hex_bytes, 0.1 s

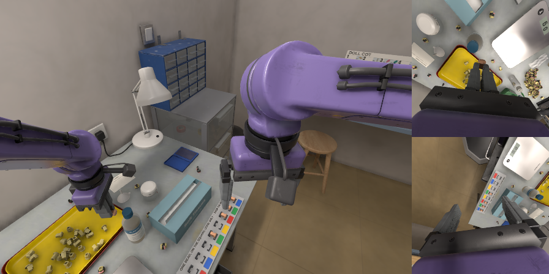R 86 294 211, 0 100 0, -100 0 -7, 94. L -265 470 294, 0 100 0, 8 0 -100, 9. Base. Camera 669, 0 60 80, 100 0 0

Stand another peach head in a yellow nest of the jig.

8037FB7FC800800800000805806803800800800EC3799803736
